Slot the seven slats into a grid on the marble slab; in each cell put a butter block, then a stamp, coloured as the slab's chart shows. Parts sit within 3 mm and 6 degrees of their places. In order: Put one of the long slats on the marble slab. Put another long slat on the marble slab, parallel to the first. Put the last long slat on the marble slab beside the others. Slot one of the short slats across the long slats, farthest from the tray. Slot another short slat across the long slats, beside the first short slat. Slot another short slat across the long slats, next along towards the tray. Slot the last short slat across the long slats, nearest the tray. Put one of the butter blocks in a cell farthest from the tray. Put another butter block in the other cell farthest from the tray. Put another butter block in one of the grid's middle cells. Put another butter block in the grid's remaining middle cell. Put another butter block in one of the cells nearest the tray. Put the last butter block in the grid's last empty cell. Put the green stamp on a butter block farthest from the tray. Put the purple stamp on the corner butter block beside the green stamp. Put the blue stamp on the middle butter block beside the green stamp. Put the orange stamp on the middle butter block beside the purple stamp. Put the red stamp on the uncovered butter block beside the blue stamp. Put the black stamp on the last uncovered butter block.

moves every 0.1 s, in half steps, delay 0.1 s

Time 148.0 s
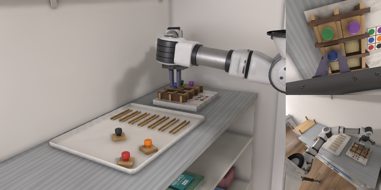C517 R534595582500600499582499442022e522537493

hold
hold
hold
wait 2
R499480494
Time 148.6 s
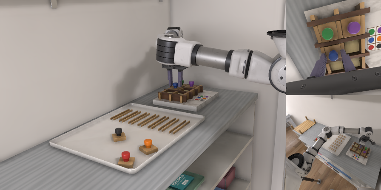C517 R534595582500600499582499442038e522537493

R496460486500502500500
R490454457500504500500
R480464425500506500500
R472478402500508500500
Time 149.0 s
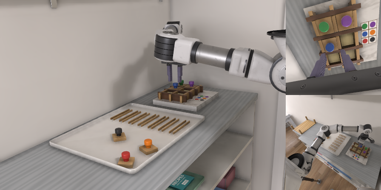C517 R533588576500600499581500441038e520534489

R471490391499510498500
R470500387499510498500
R468504388500510500500e473510387
R468506388500510500500
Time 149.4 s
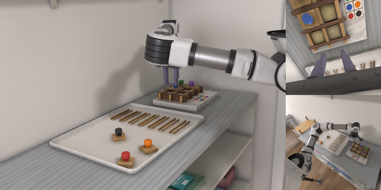C517 R527586553500600500576500436038e512532467

R468508388497510499500
R468508388497510499500
R470508387499510498500
R470508387500510500500
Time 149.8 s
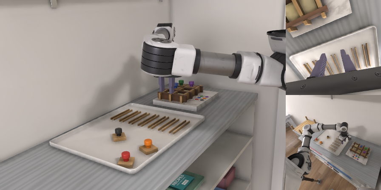C517 R520587530500600500571500430038e510534444

R469508390500510500500
R469508390497508499500
R469508390497508499500
R470508387499510498500
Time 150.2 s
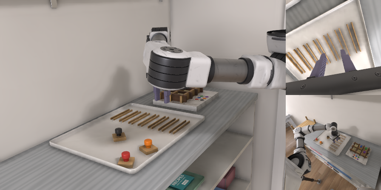C517 R514588507500600500567500425038e514537419

R470506387499510498500
R470506387500510500500
R469506390500510500500
R469508390499510498500
